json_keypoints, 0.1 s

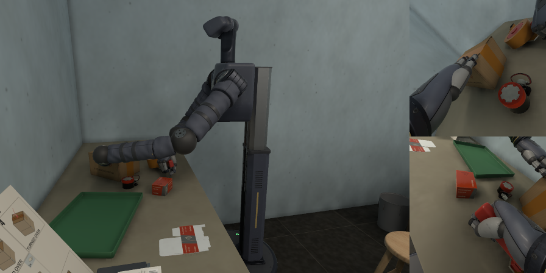R 329 113 812, -22 25 -94, 75 66 0, 0, tips 37 63 106, 20 39 78, 5 35 77, -8 27 75, -19 28 74. L 581 180 864, 6 -39 -92, -14 91 -40, 29, tips 56 -104 74, 27 -143 97, 4 -154 102, -17 -145 97, -40 -122 85. Base. Camera 280 1345 1320, -9 -97 -25, -100 9 1
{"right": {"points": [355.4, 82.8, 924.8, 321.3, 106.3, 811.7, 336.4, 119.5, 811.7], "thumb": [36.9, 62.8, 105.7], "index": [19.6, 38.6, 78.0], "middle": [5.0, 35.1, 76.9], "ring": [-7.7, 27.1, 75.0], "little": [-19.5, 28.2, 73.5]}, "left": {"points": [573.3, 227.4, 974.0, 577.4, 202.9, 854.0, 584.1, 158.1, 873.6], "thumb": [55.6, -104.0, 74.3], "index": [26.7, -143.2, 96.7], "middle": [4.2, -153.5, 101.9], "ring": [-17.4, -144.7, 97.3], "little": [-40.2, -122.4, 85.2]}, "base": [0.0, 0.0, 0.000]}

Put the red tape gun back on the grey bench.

{"right": {"points": [355.5, 83.2, 925.2, 321.8, 106.7, 811.9, 337.0, 119.9, 812.0], "thumb": [36.9, 61.8, 105.7], "index": [19.6, 40.6, 79.0], "middle": [5.0, 38.1, 77.9], "ring": [-8.7, 28.9, 75.4], "little": [-19.8, 28.7, 73.7]}, "left": {"points": [572.7, 225.9, 968.5, 576.7, 197.8, 850.7, 581.4, 165.9, 863.6], "thumb": [55.3, -104.1, 74.5], "index": [26.9, -140.8, 100.0], "middle": [4.5, -145.5, 110.3], "ring": [-16.7, -144.2, 98.1], "little": [-40.3, -122.4, 85.2]}}
